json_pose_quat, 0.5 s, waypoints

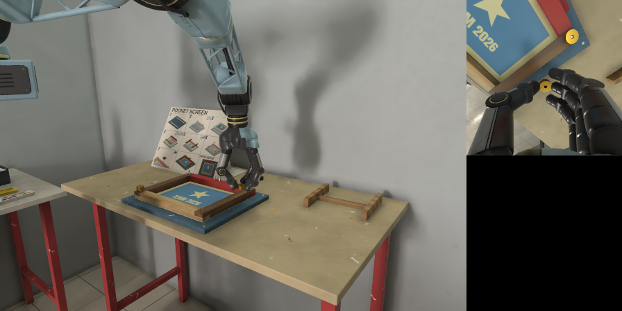R 670 -111 100, 5 3 -100, 95 -31 4, 21, tips 0 -20 175, 30 16 176, 0 24 179, -30 15 176. Camera 168 -948 433, 48 84 -25, 86 -50 -2
{"arm": {"position": [0.670, -0.111, 0.100], "rotation": [0.001, 0.809, 0.587, 0.030], "gripper": 0.021, "thumb": [0.000, -0.020, 0.175], "index": [0.030, 0.016, 0.176], "middle": [0.000, 0.024, 0.179], "ring": [-0.030, 0.015, 0.176]}}

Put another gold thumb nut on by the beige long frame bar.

{"arm": {"position": [0.589, -0.118, 0.100], "rotation": [0.011, 0.572, 0.820, 0.035], "gripper": 0.006, "thumb": [0.000, -0.014, 0.172], "index": [0.030, 0.017, 0.176], "middle": [0.000, 0.010, 0.175]}}
